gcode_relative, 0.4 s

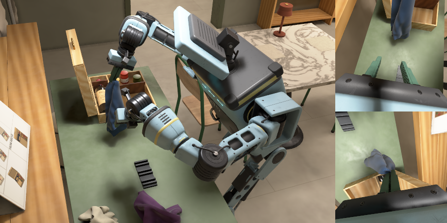R 514 -243 323, 44 -5 -90, 89 -13 44, 2. L 542 -31 251, 9 -56 -82, -98 10 -17, 53. Base. Camera 888 1020 1192, -35 -70 -62, -90 43 3

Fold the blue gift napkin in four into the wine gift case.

T1 G91 G1 X0.7 Y9.6 Z16.5 A0.0 B-1.1 C0.0 S4.8
T2 G91 G1 X4.1 Y6.1 Z-24.0 A-11.1 B6.1 C-2.8 S56.3
